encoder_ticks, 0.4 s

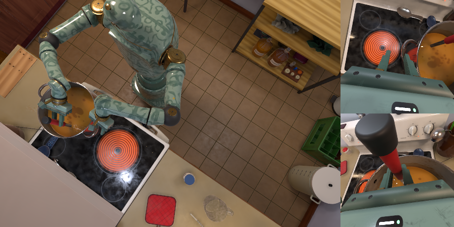R joints 99 22 -76 87 75 -85 -102, 654 -43 310, 78 21 -60, 25 -97 0, 25. L joints 116 36 -91 103 -133 98 36, 561 142 299, 57 -3 -82, -4 -100 1, 36. Torso joints 368. Base. Camera 422 476 1338, -13 -9 -99, -59 81 1
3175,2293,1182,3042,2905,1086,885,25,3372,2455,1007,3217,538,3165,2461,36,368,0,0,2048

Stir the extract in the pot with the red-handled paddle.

3162,2472,1203,3231,2944,1067,897,0,3372,2456,1007,3218,538,3165,2461,36,368,0,0,2048
